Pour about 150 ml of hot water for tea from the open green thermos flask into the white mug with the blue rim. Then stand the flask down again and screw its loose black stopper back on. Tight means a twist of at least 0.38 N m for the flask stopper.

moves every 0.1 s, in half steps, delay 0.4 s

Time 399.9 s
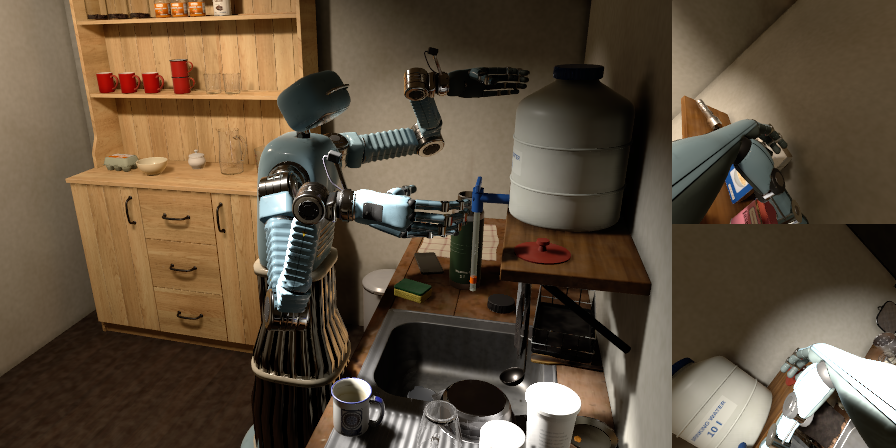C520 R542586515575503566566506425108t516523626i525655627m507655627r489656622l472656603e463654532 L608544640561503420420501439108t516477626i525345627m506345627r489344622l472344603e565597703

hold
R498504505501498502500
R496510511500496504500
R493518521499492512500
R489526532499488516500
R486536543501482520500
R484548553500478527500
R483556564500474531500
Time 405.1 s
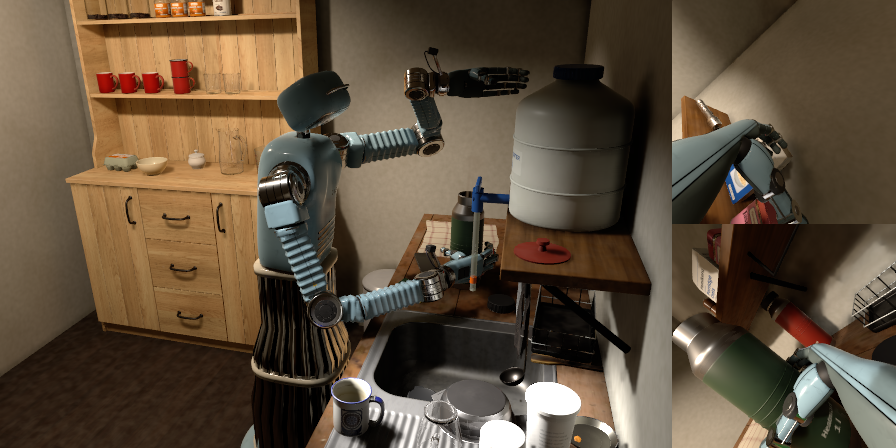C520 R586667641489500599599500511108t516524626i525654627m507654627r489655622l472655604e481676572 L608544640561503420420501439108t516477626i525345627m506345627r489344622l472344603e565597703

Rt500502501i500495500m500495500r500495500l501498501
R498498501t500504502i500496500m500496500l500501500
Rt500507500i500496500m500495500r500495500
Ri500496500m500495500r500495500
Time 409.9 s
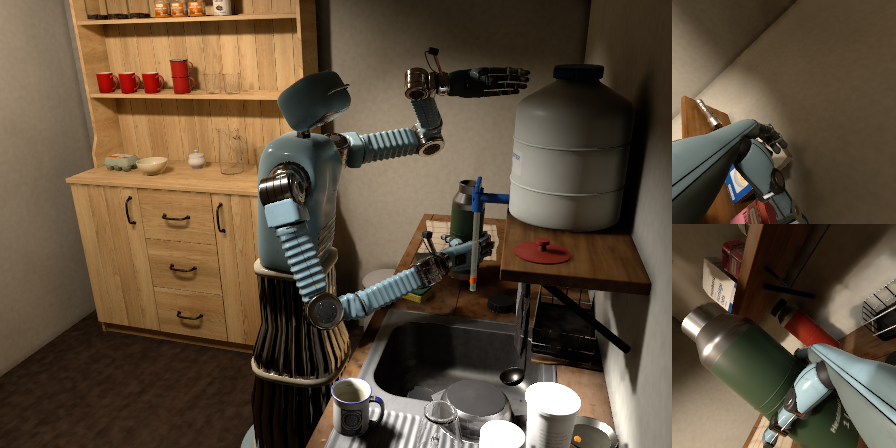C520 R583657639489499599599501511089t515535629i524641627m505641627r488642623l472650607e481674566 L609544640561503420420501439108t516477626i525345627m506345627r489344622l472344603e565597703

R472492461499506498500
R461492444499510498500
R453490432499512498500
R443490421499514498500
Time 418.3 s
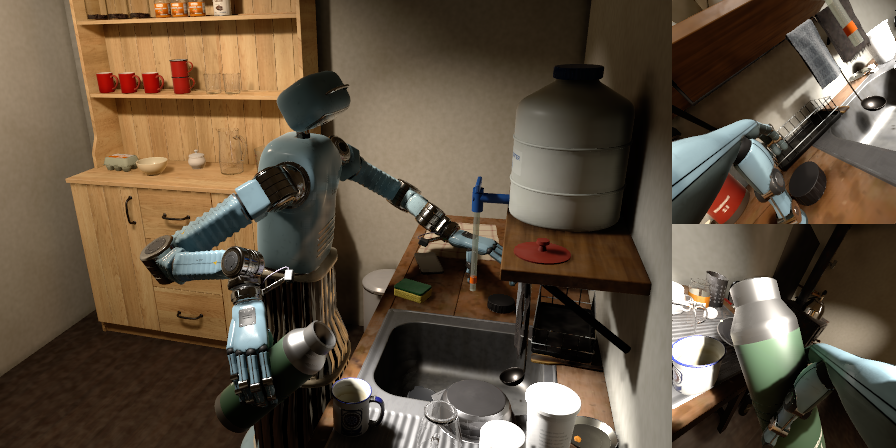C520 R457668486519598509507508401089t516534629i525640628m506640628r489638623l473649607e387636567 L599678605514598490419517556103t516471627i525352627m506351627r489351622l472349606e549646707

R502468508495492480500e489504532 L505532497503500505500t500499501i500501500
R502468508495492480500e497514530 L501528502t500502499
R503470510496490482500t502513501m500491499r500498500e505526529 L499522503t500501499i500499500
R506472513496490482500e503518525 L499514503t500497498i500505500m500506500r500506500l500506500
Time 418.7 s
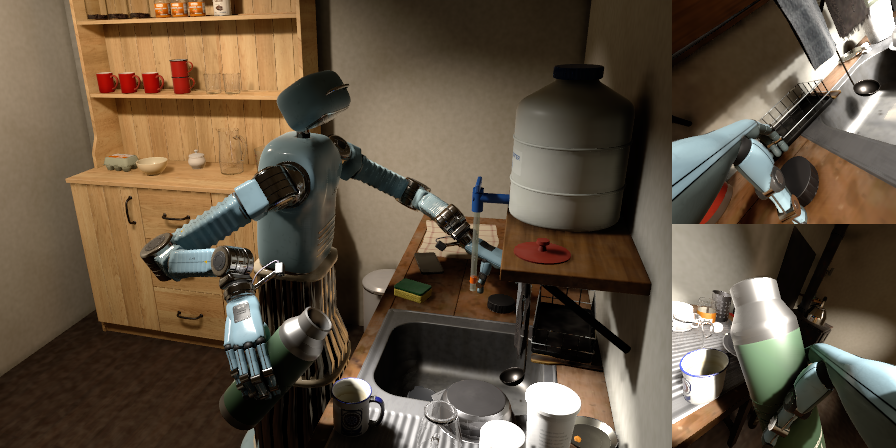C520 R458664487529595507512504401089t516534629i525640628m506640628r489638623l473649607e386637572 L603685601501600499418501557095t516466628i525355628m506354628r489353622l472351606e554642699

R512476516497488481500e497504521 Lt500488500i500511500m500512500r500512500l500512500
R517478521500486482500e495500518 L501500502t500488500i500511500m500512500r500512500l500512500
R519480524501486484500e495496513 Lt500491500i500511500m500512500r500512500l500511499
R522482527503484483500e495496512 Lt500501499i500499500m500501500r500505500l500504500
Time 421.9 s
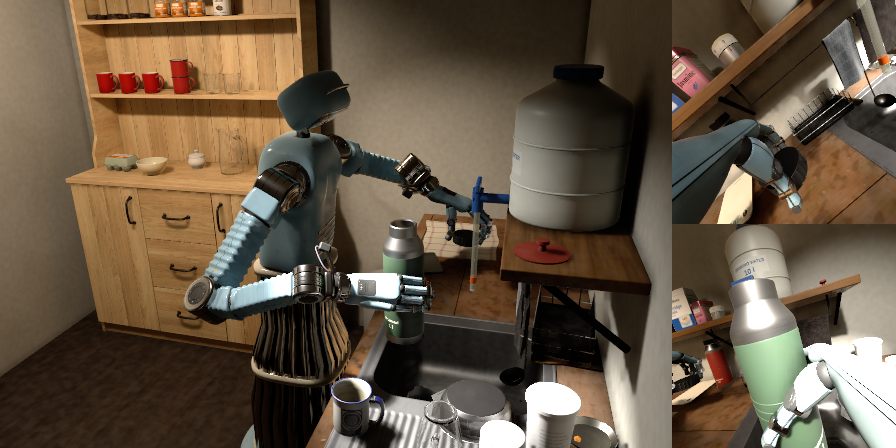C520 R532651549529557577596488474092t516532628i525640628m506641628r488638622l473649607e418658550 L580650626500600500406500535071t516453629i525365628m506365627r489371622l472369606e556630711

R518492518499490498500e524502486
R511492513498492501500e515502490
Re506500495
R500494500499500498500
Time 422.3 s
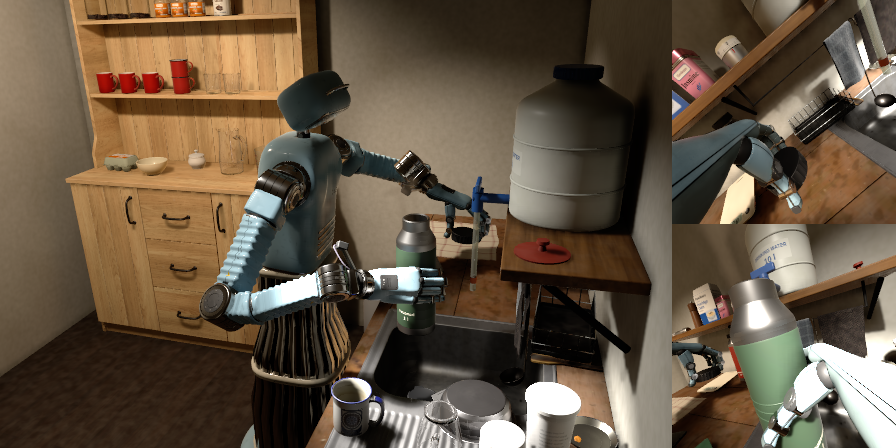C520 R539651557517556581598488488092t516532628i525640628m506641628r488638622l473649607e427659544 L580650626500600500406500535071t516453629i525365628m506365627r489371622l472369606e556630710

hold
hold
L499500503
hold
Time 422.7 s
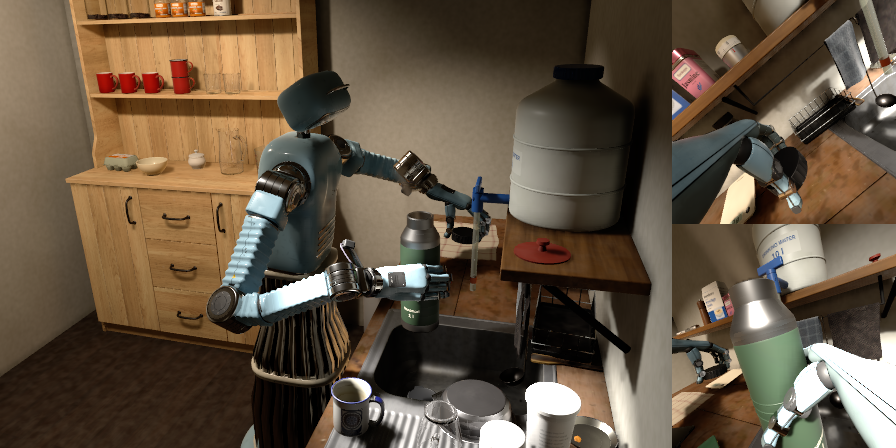C520 R540651559514557581599488491092t516532628i525640628m506641628r488638622l473649607e430659543 L580650626500600500406500535071t516453629i525365628m506365627r489371622l472369606e556630710

R500494504 L498494505
R504494512 L500486509500496500500
R507492523 L503472519500492500500
R512492534 L503458530500486500500e511466504
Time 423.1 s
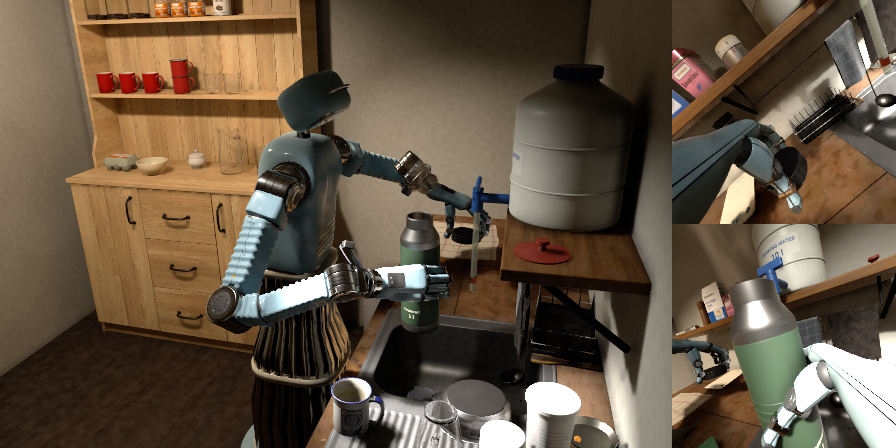C520 R540651559515557581599487491092t516532628i525640628m506641628r488638622l473649607e430659543 L580650626500600500406500535071t516453629i525365628m506365627r489371622l472369606e556630710

R519494547 L503444538500482500500e515432513
R525496559 L505430547500478500500e516402519
R527496567502500499500 L504420549502474499500e514388520
R528496571 L504414545502470499500e510382511
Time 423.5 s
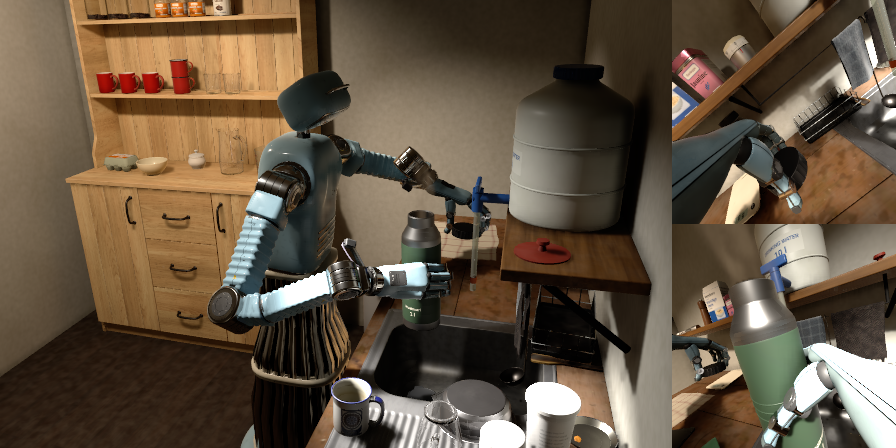C520 R542651563515557581599487491092t516532628i525640628m506641628r488638622l473649607e431660543 L581644630500600500404500529071t516453629i525365628m506365627r489371622l472369606e557626711

R533496571 L502412535500468500500e504384496
R536498567 L500414527500468500500e499386489
R537502566e530518507 L500424518500472500500t502490500i499514500e491390487
R540504563e552526523 L499436512500476500500e487402487
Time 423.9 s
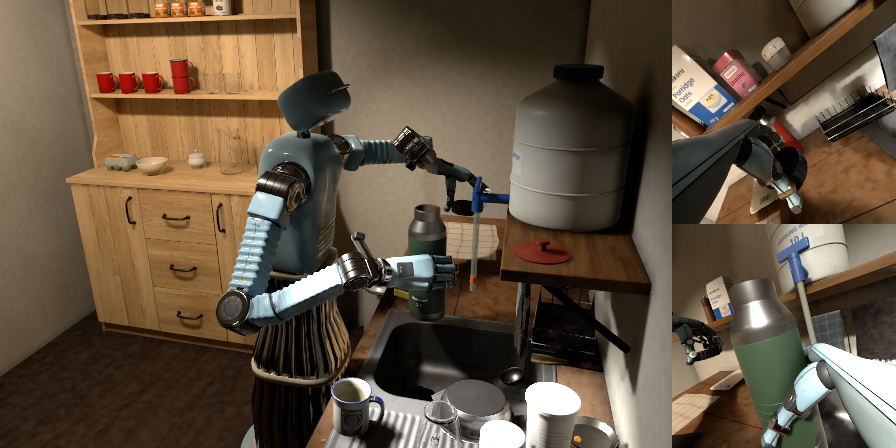C520 R548652576514556581599488491092t516532628i525640628m506641628r488638622l473649607e434662544 L582631638500600500401500513071t516453629i525365628m506365627r489371622l472369606e560610714

R542504562e558534536 L497450508500482500500e486426489
R545508558 L498466505500488500500e488452490
R546506557i499485502r500496501 L497480504500492500500e493472495
R544508556 L496492502
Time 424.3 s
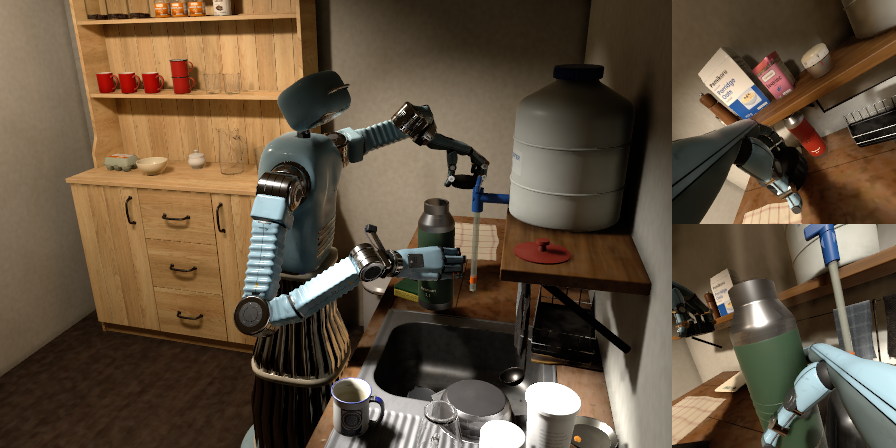C520 R557654592515556582599487491092t516532628i525640628m506641628r488638622l473649607e446668549 L582612644500600500401500488072t517454629i525366628m506365628r489371622l472369606e559580712

R539508552
R535508543
R525510532
R518512522
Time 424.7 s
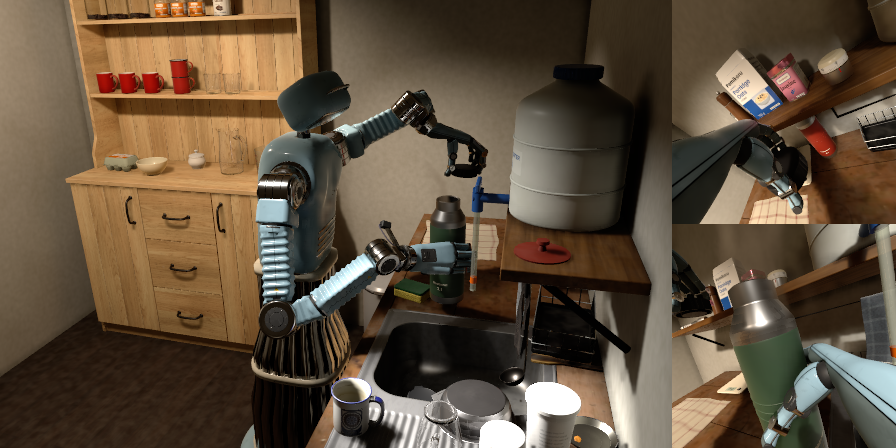C520 R567657605514556582599488491092t516532628i524641628m506641628r488638622l473649607e459674557 L582607644500600500402500481072t517455629i525366628m506365628r489371622l472369606e557573711

R511514513
R503514505
R499512498 L498498501t499488500m501508500
R497508499
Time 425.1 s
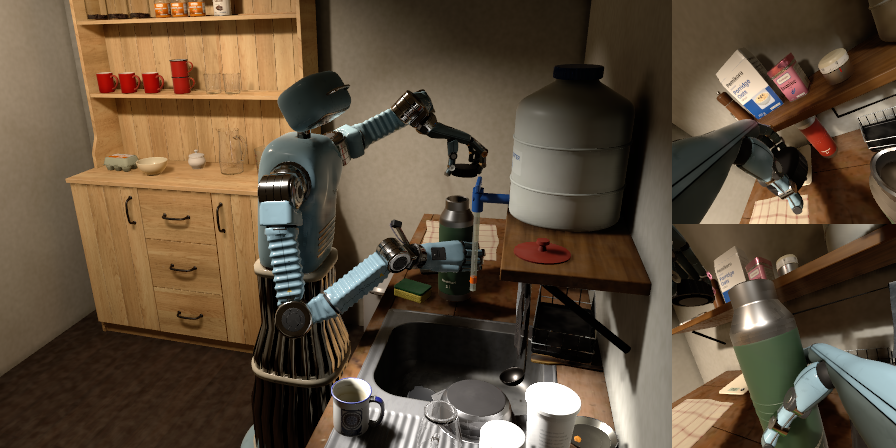C520 R573661613514556581599488491092t516532628i524640628m506641628r488638622l473649607e464677563 L582607645500600500402500482072t517455629i525366628m506365628r489371622l472369606e557573711

R497506499
R497502499
R498504501t501507502i500493501m500495500r500498501
R498500501t499500500i500500499m500500501r500500501
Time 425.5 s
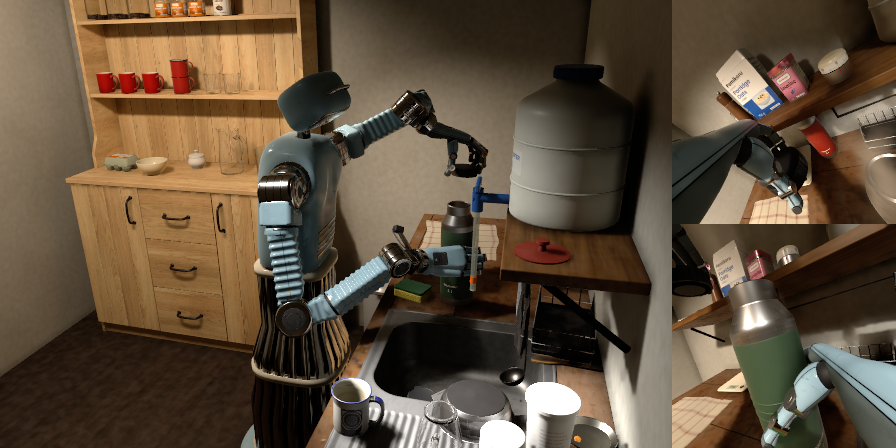C520 R574665613515556581599487491092t516532628i524640628m506641628r488638622l473649607e463677564 L582607644500600500402500482072t516454629i525366628m507365628r489371622l472369606e557574711

Rt499498500i500502500m500502500r500502500l500502500
Rt500497498i500504500m500504500r500504500l500504499
Rt501492498i500510501m500513499r500517499l500504498
Rt501490497i501509500m500514499
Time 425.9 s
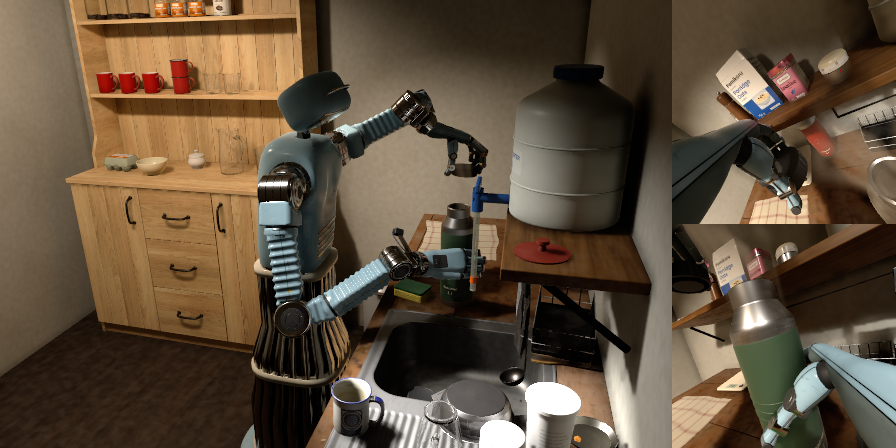C520 R574666614515556582599487491092t516533629i524641628m506641628r488639623l473649607e463677564 L582607644500600500402500482072t515454629i525366628m507365628r489371622l472369606e557573711

Rt500493499i501511499m500509499r501511499l500502498
R498504501t500497500i502508499m500502500
Ri501506499
Lt502488500
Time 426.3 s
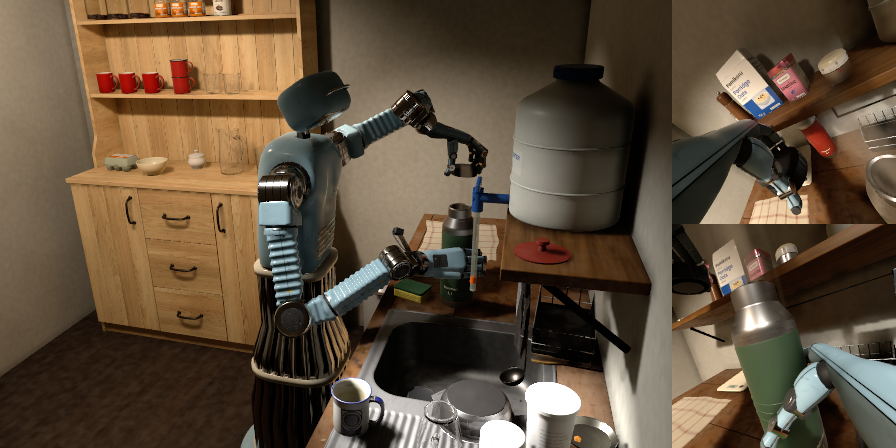C520 R574665613515556582599487491108t516525627i524652628m506654628r488654623l473652606e463677564 L582607644500600500402500482072t515454629i525366628m507365628r489371622l472369606e557574711

Ri501499500
Rt500501500i501498500
Ri501497500m501499499
Ri500497501
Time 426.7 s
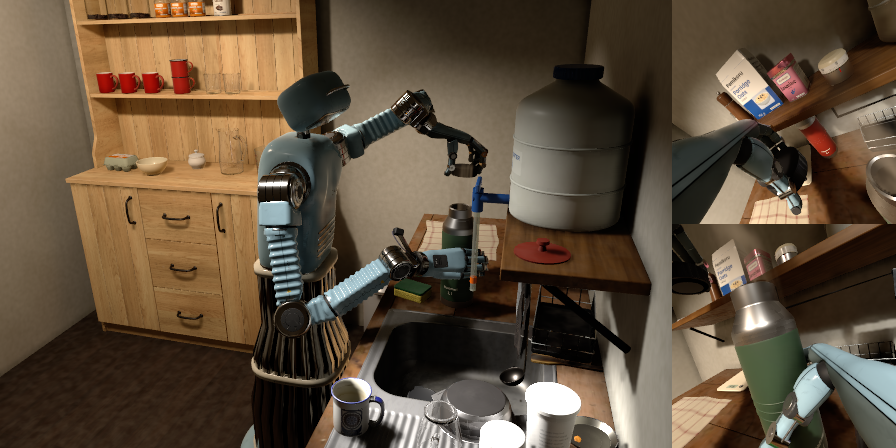C520 R574665613515556582599487491108t516522627i525660627m506656628r489656622l473653606e463677564 L582607644500600500402500482072t515455629i525366628m507365628r489371622l472369606e557574711

Ri500497501
Ri500497501
hold
Ri500498500
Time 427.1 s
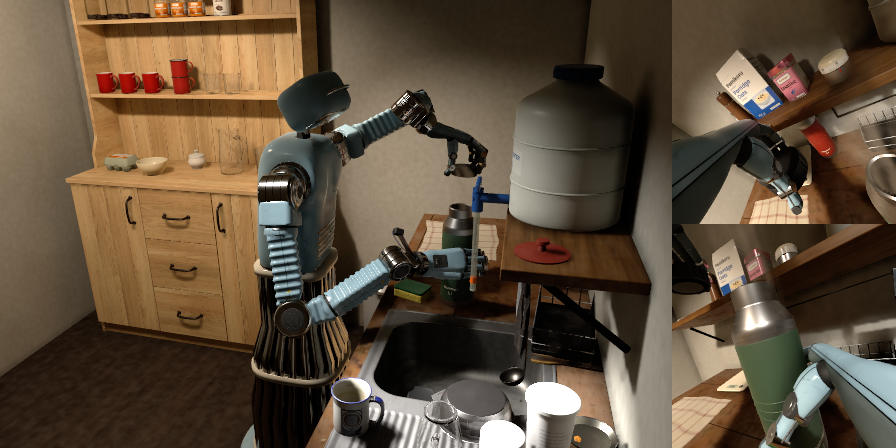C520 R574665613515556582599487491108t516523627i525658626m506655627r489656622l473653606e463677564 L582607645500600500402500482073t517455628i525366628m507365628r489371622l472369606e557574711

hold
Ri500498501
hold
hold
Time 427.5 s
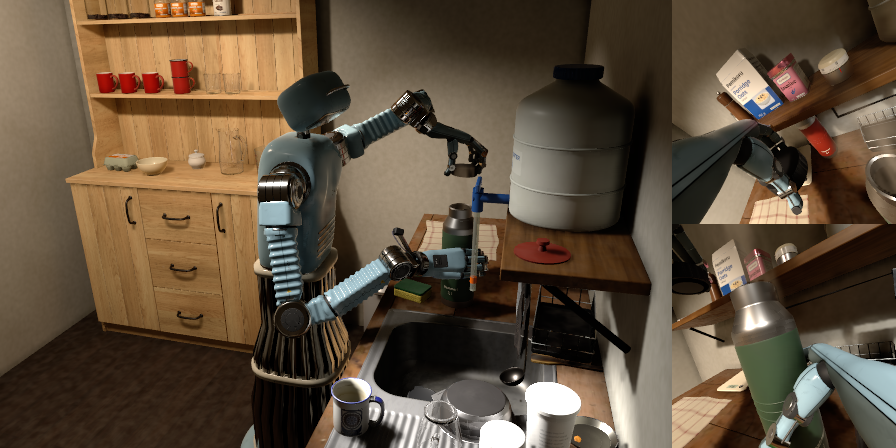C520 R574665613515556582599487491108t516523627i525656627m507655627r489656622l473653606e463677564 L582607645500600500402500482073t517455628i525366628m507365628r489371622l472369606e557574711

R496504502501500502500
R498506501504500500500
R498508501512500501500i501500500
R497510499517500503500
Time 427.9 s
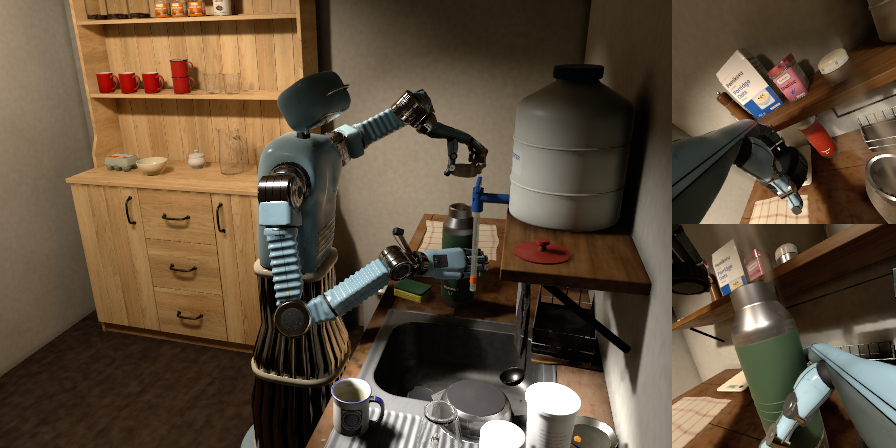C520 R574665613515556582599487491108t516523627i525654628m507655627r489656622l473653606e463677564 L582607645500600500402500482073t517455628i525366628m507365628r489371622l472369606e557574711

R497514499522500505500
R497516499529500504500
R499514498530500503500i499501500
R499512498530500503500
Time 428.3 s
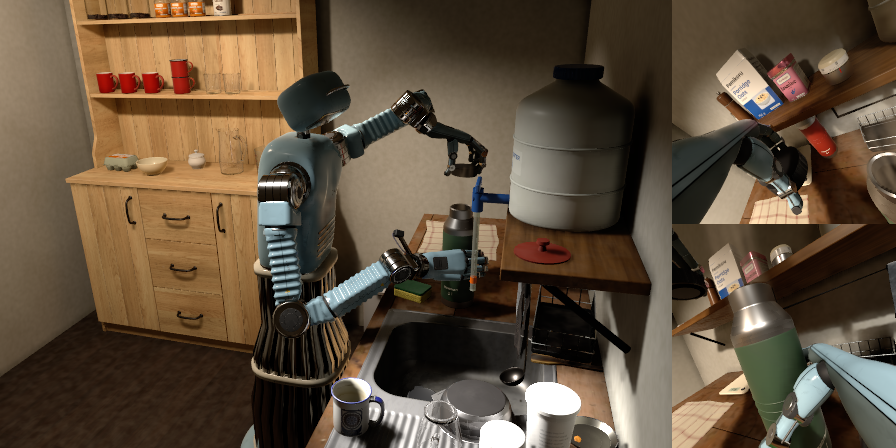C520 R574665613515550585599488490108t516523627i525655627m507655627r489656622l473653605e462677564 L582607644500600500402500482073t517455628i525366628m507365628r489371622l472369606e557574711

R497514499532500502500
R498516501533500504500
R500514500530500503500
R501510502526500503500
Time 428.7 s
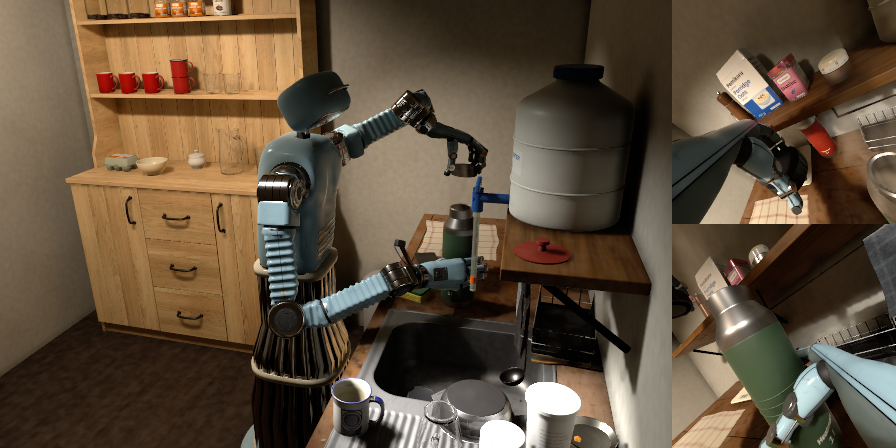C520 R574667614514532594599492488108t516523627i525655627m507655627r489656622l473653605e459678565 L582607645500600500402500482073t517455628i525366628m507365628r489371622l472369606e557574711

R501508502521500503500
R499506503514500502500
R499504503507500501500l499502498
Rl498503498
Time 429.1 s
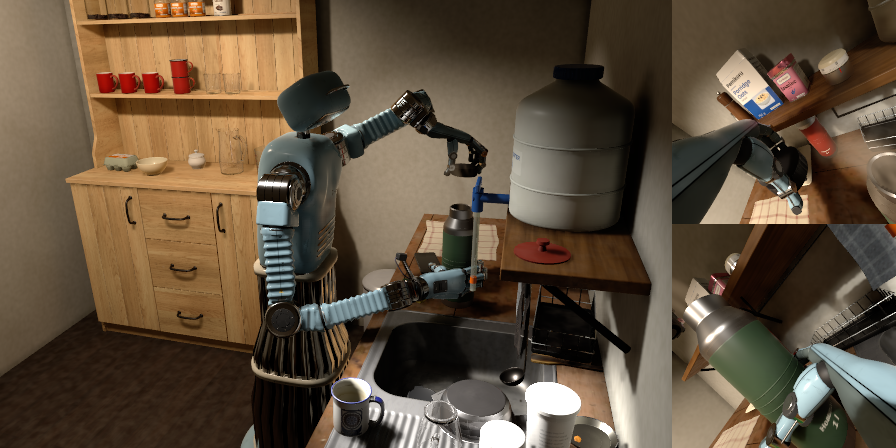C520 R574669614513507599599498487108t516523627i525656627m507655627r489656622l473653605e456679567 L582607645500600500402500482073t517455628i525366628m507365628r489371622l472369606e557574711

hold
R497500504l498503497
Rl498502498
hold
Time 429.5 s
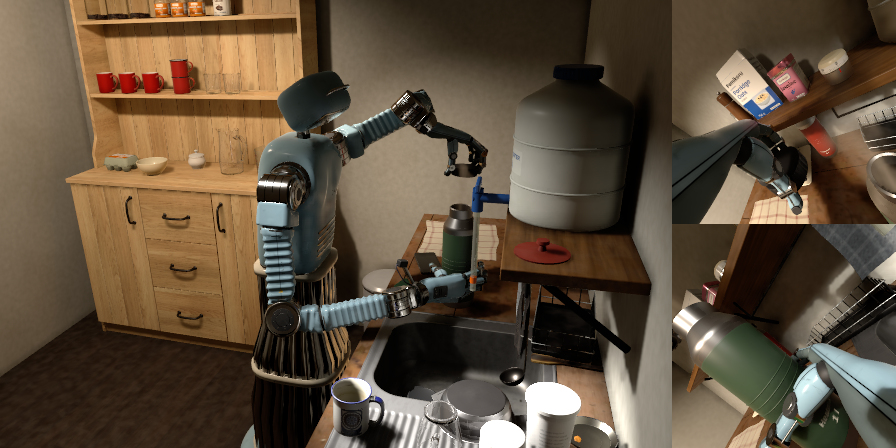C520 R574670614513500599599499487108t516523627i525656627m507655627r489656622l473654604e456679570 L582607644500600500402500482073t517455628i525366628m507365628r489371622l472369606e557574711

Rl498502498
L498500496
Rl499503498
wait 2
Rl501499501
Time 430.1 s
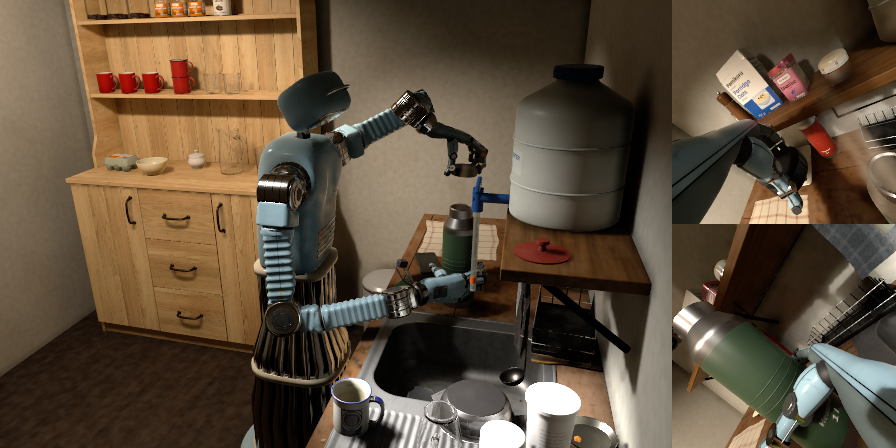C520 R574670614513500599599499487108t516523627i525656627m507655627r489656622l472655603e456679570 L582607645500600500402500482073t517455628i525366628m507365628r489371622l472369606e557574711

R500500500t500505500i500495500m500495500r500495500l501495505
R501500502
R502500504502500499500i500495500r500495500l501500500
R504502509504500500500t500501500i500499500l500498502
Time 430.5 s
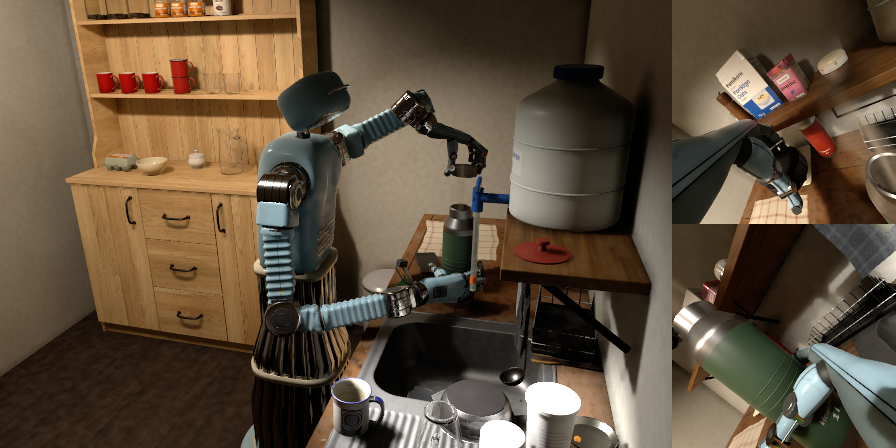C520 R574670614513500599599499487108t516523627i525656627m507655627r489656622l471658601e456679570 L582607644500600500402500482073t517455628i525366628m507365628r489371622l472369606e557574711

R505504511504500500500t500503501i500498501m500498501
R504502509504500498500i500498501l499500500
R503500510t500502500l499500500
Rt500499499i500501499m500501500l500498501
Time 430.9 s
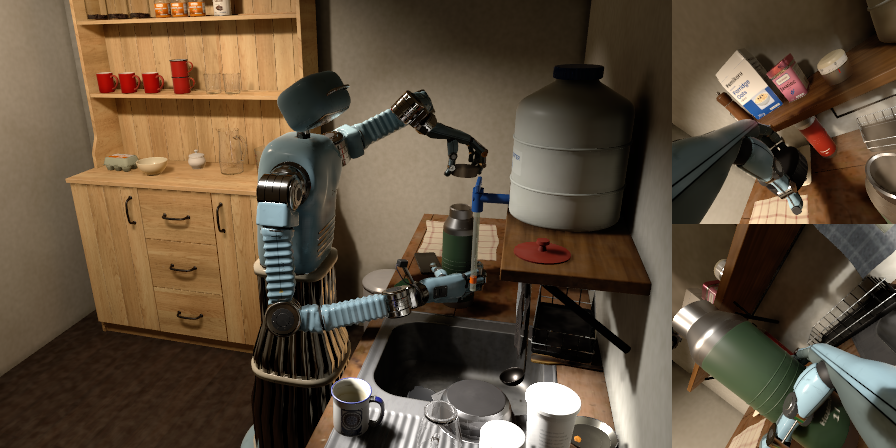C520 R574670615513499599599499487105t517528627i525650628m507650627r489651622l472655603e456680571 L582607644500600500402500482073t517455628i525366628m507365628r489371622l472369606e557574710

Ri500501499l500498502
Rt499500501i500497499m500496500r500495500l500498502
Rt499503502i500496500l500499501
R498500501t500504500i500495500r500494500
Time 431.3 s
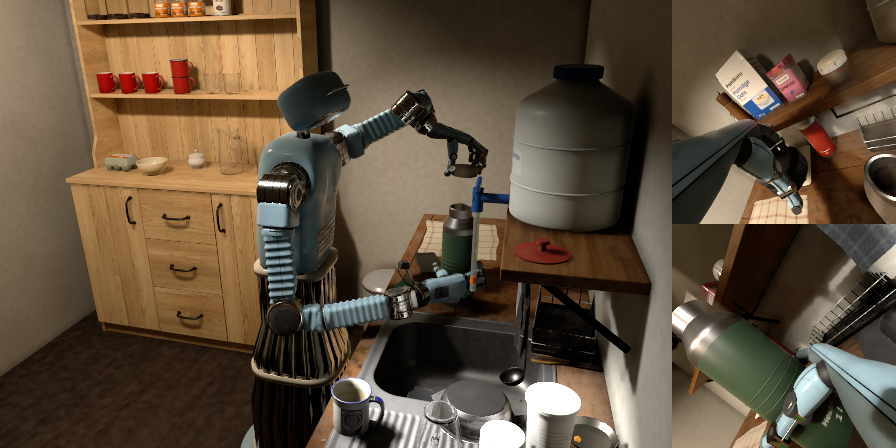C520 R575671616513497599599499487101t517530627i525648628m507648628r489650622l472655604e457680573 L582607644500600500402500482073t517455628i525366628m507365628r489371622l472369606e557574710

Rt500506499i500495500m500496500r500494500l500501500
Ri500495500m500496500r500494500
Ri500495500m500496500r500494500
Rt500501500i500495500m500495500r500494500
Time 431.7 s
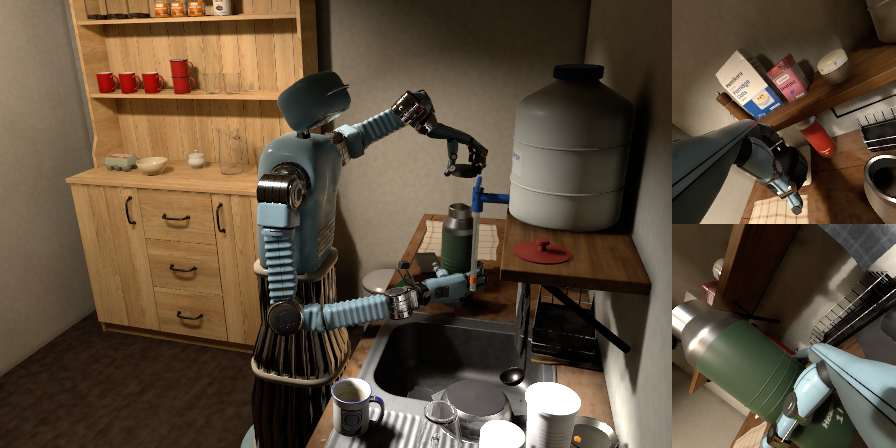C520 R575671616513497599599499487099t516530628i525646627m507646628r489646622l472653605e457680573 L582607644500600500402500482073t517455628i525366628m507365628r489371622l472369606e557574711

Rt500504502i500497501m500499500r500499501l500498501 L500500500
Rt500511504i500492502m500497500r500497501l501497502
Rt501517503i500489502m500495500r500497501
Rt501516501i499488501m500494500r500496501l500498501
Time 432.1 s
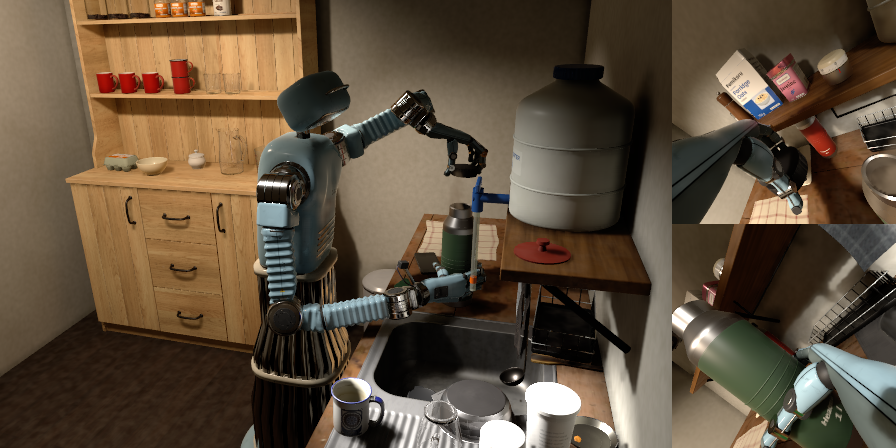C520 R575671616513497599599499487096t516529627i525643627m507642627r489642622l472654604e457680573 L581607644500600500402500482073t517455628i525366628m507365628r489371622l472369606e557574711

Ri499488501
Rt501515501
Rr500496501
hold
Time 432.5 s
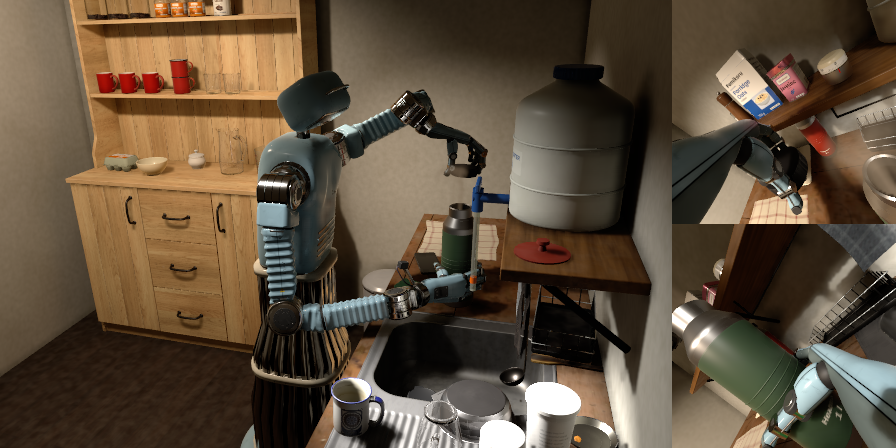C520 R575671616513497599599498487089t516534629i525640628m507641627r489641622l473651606e457680573 L581607644500600500402500482073t517455628i525366628m507365628r489371622l472369606e557574711

hold
hold
hold
hold
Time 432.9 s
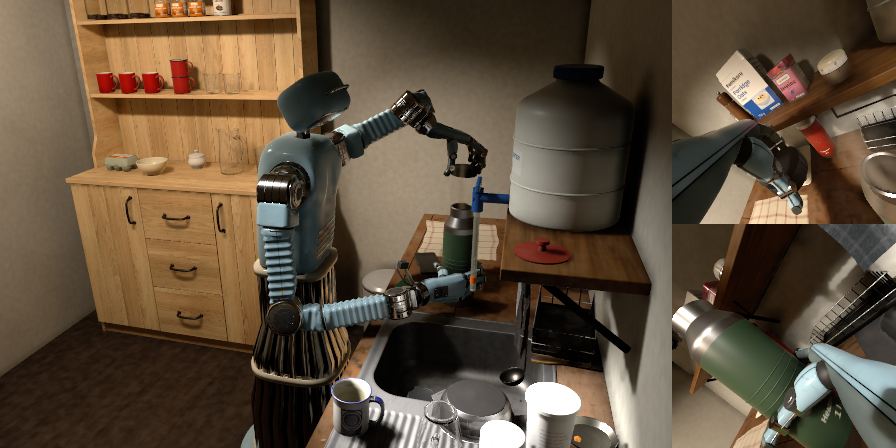C520 R575671616513497599599498487092t516533628i525642627m507642627r489642623l473650606e457680573 L582607644500600500402500482073t517455628i525366628m507365628r489371622l472369606e557574711

hold
hold
R502496499
R501488497
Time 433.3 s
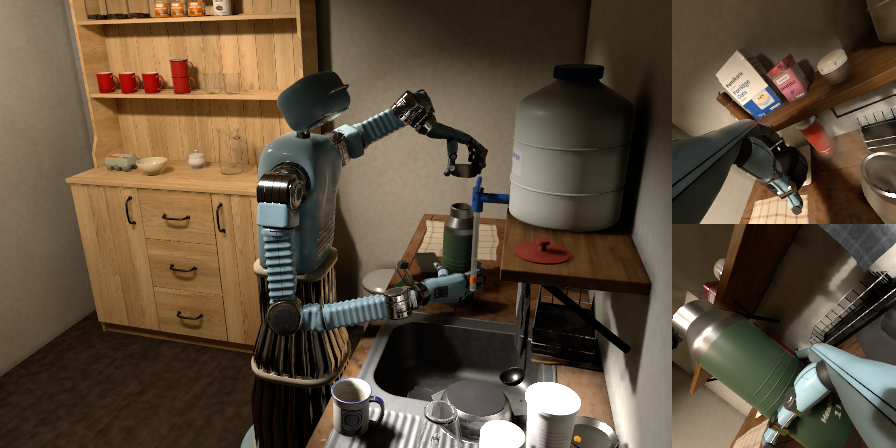C520 R575671616513497599599498487092t516533628i525642627m507642627r489642623l473650606e457680573 L582607644500600500402500482073t517455628i525366628m507365628r489371622l472369606e557574711

R498476496
R495464494m500492501r500497500
R488452490
R485448487
R488458488
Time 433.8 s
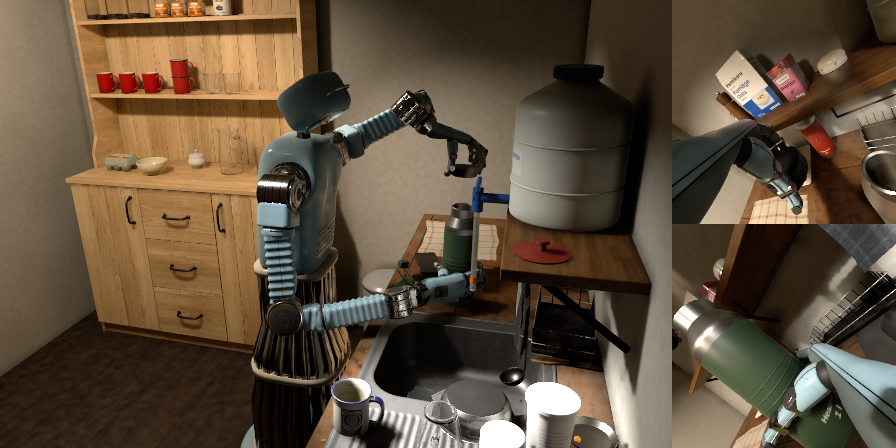C520 R575670616513498599599499487092t515534628i524642627m506642627r488643623l472650606e457680573 L582608644500600500402500482073t517455628i525366628m507365628r489371622l472369606e557574711

R491472491
R494486496
hold
R498494501
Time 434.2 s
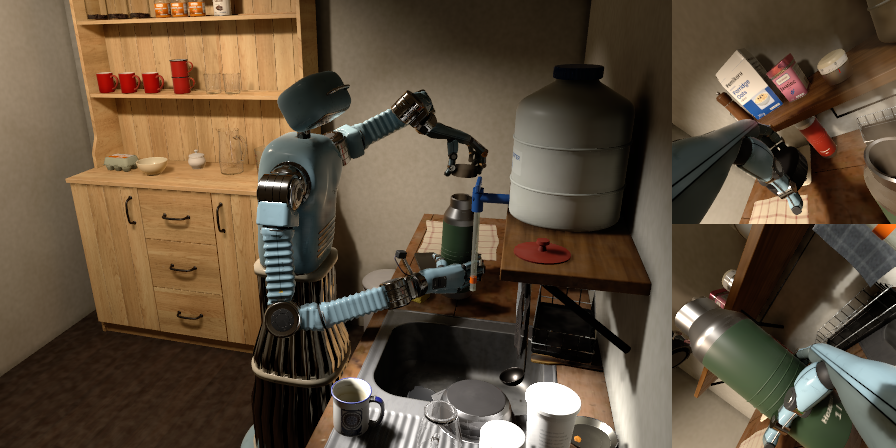C520 R573661614513497599599499487092t515534628i524643627m506643628r488643622l472650606e456679568 L582607644500600500402500482073t517455628i525366628m507365628r489371622l472369606e557574711

hold
R497494499
R492494493499502498500
R485494483499504498500
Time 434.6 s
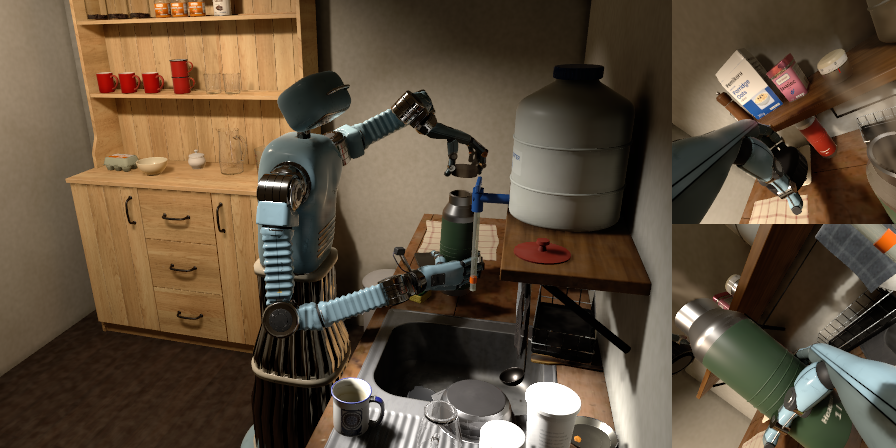C520 R572660613513497599599499487092t515534628i524643627m506643628r488643622l472650606e455678566 L582607644500600500402500482073t517455628i525366628m507365628r489371622l472369606e557574711

R473494469499508498500
R463494456497512499500
R452490444497518499500
R442488433499520498500e419488509
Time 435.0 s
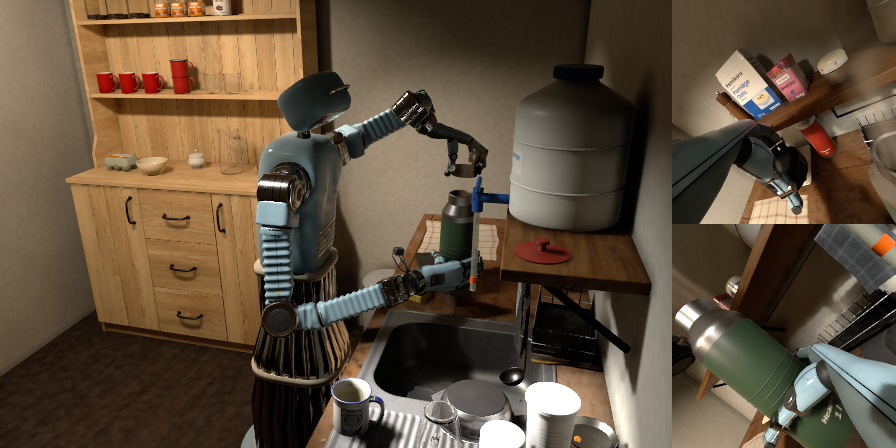C520 R571659611515497599599499485092t515534628i524643627m506643628r488643622l472650606e453678566 L582607644500600500402500482073t517455628i525366628m507365628r489371622l472369606e557574711

R432490422498522496500
R426490414498524496500
R422488411497526499500
R422488411497526499500 Lt500488501i499514501m500509499
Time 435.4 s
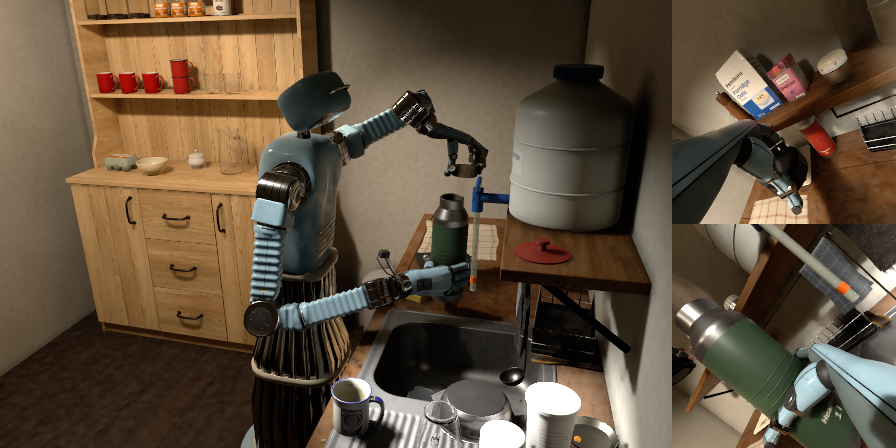C520 R563658601525498597597498475092t515534628i524643627m506643628r488643622l472650606e444677566 L582607644500600500402500482073t517455628i525366628m507365628r489371622l472369606e557574711

R422490414496526500500
R420490415494524501500
R416490417495524503500
R416492417494524505500
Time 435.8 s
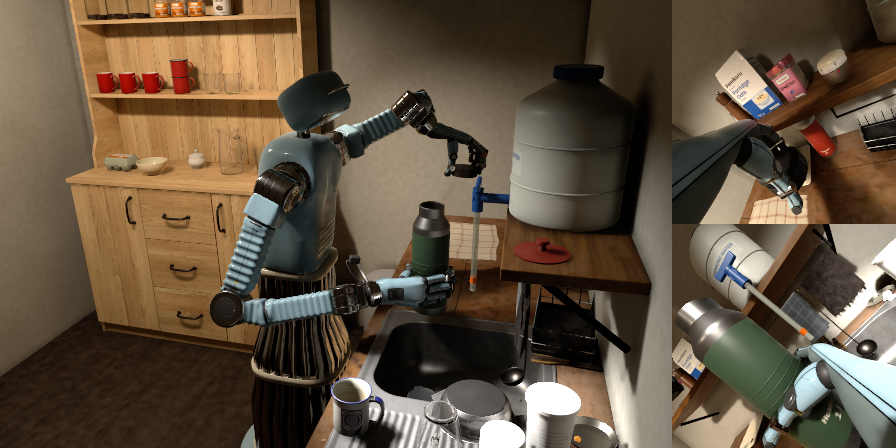C520 R548657582543499590590497457092t515534628i524643627m506643628r488643622l472650606e424672569 L582607644500600500402500482073t517455628i525366628m507365628r489371622l472369606e557573711

R415492419493522508500
R414492422493522508500i500484502r501496500l499500500
R413492423493524508500
R413492423491524509500
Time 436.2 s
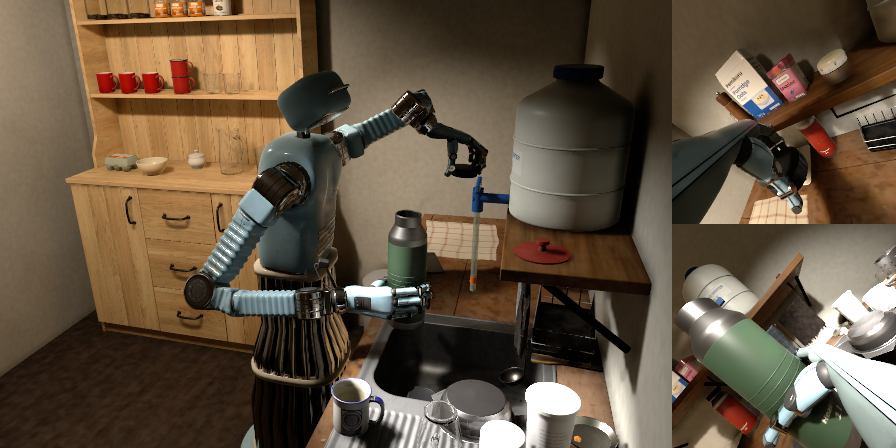C520 R531656563559503581581497441092t515534628i524643627m506643628r488643622l472650606e407664577 L582607644500600500402500482072t516454629i525366628m507365628r489371622l472369606e557573711

R413492420491522509500
R413494420492522511500
R412494421493524512500
R409494425492524515500
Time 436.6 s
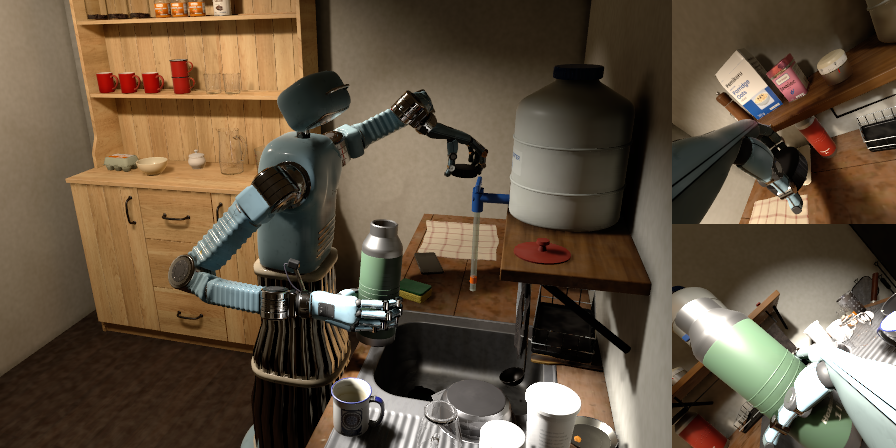C520 R513655545572511569569498428092t515534628i524643627m506643628r488643622l472650606e396656586 L582607644500600500402500482072t516454629i525366628m507365628r489371622l472369606e557573711

R410496426491526518500
R410498426492526520500e469452504
R410498426493526521500e472456503
R408496427493526521500e489480505
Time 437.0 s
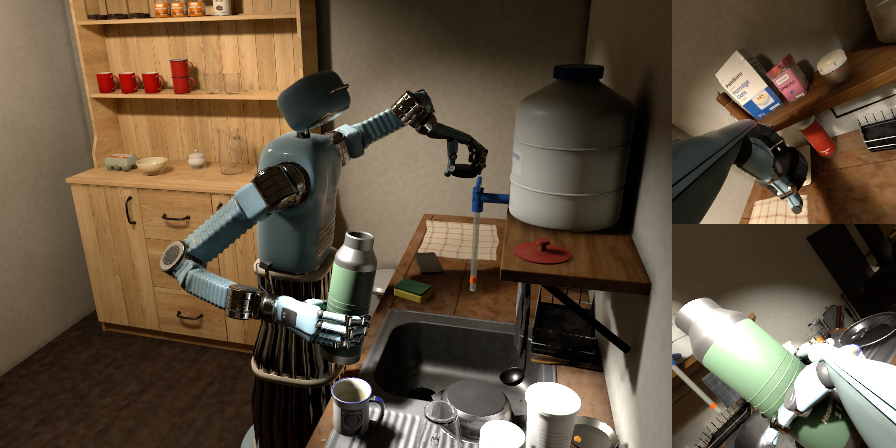C520 R493655525582523553554500416092t515534628i524643627m506643628r488643622l471651606e389648592 L582607644500600500402500482072t516454629i525366628m507365628r489371622l472369606e557573711

R411496433492526524500e503504510
R416500434493524526500e508514503
R426504441493524526500e508514498
R439506450494522528500e507512492
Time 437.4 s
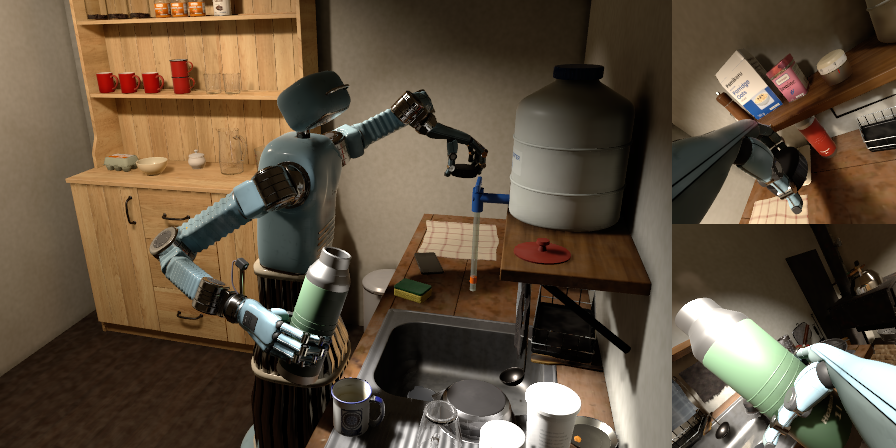C520 R474656508585538535537502407092t515534628i524643627m506643628r489643622l471651606e384641593 L582607644500600500402500482072t516454629i525366628m507365628r489371622l472369606e557573711

R455510462496518529500e506510490
R470510470496516529500e506508486
R483514479496514529500
R494518487497510530500
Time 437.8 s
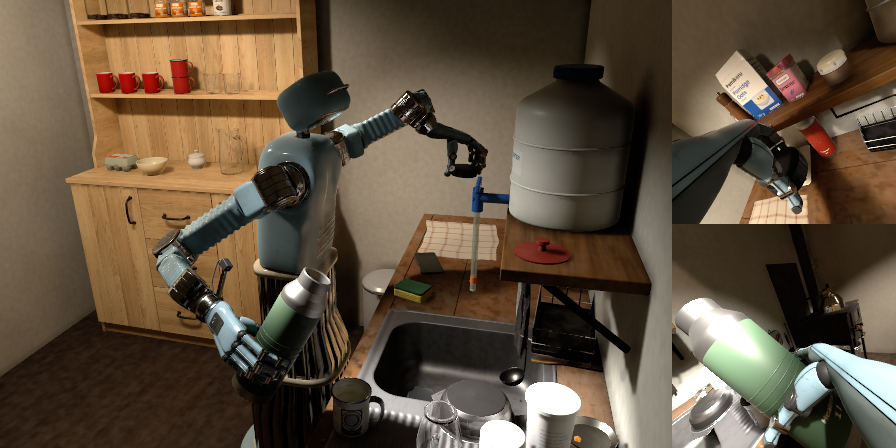C520 R459658496582553521522504403092t515534628i524643627m506643628r489643622l471651606e385643593 L581607644500600500402500482072t516454629i525366628m507365628r489371622l472369606e557573711

R502520495498508532500
R505518497499508530500
R507516496498508528500
R505514497499508525500
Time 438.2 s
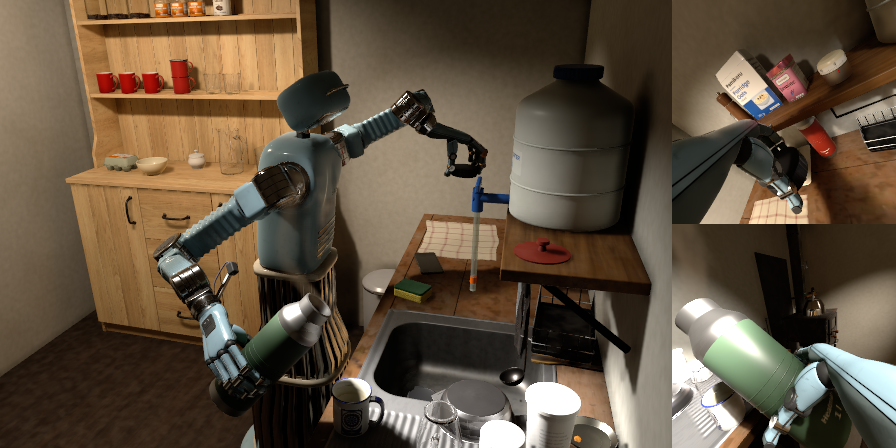C520 R454664490569572512510506401092t515534628i524643627m506643628r489643622l471651606e386644590 L582607644500600500402500482072t516454629i525366628m507365628r489371622l472369606e557573711

R504510498499506521500t502514502l501500500
R502506499499504516500
R502502499499502512500
R503498501499500507500
